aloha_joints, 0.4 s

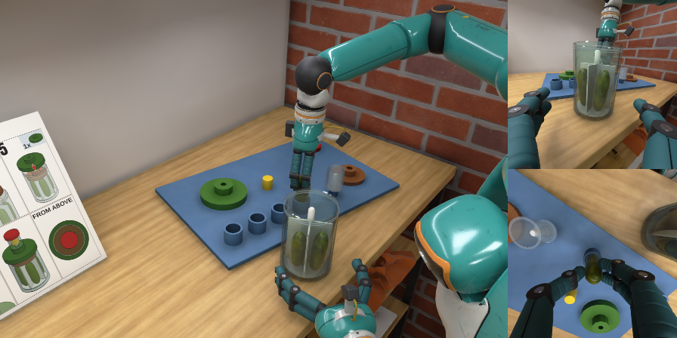R joints 67 81 -67 113 88 -79 -42, 400 -325 89, 0 -1 -100, 1 100 -1, 18, tips 0 -18 145, 12 16 147, -12 19 147. L joints 8 25 -51 116 25 -9 82, 318 -95 62, 51 -86 -3, -86 -51 1, 122, tips 0 70 145, 12 -69 147, -12 -69 147. Torso joints 487. Base. Camera 265 471 609, 25 -81 -53, -95 -31 2
[0.145, 0.435, -0.891, 2.032, 0.443, -0.151, 1.424, 0.96, 0.000, 0.070, 0.145, 0.012, -0.069, 0.147, -0.012, -0.069, 0.147, 1.164, 1.413, -1.162, 1.980, 1.536, -1.379, -0.726, 0.15, 0.000, -0.018, 0.145, 0.012, 0.016, 0.147, -0.012, 0.019, 0.147, 0.487, 0.000, 0.000, 0.000]

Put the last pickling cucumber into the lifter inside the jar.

[0.145, 0.435, -0.891, 2.032, 0.443, -0.151, 1.424, 0.96, 0.000, 0.070, 0.145, 0.012, -0.069, 0.147, -0.012, -0.069, 0.147, 1.168, 1.416, -1.159, 1.981, 1.541, -1.385, -0.727, 0.03, 0.000, -0.014, 0.144, 0.012, 0.013, 0.146, -0.012, 0.014, 0.145, 0.487, 0.000, 0.000, 0.000]
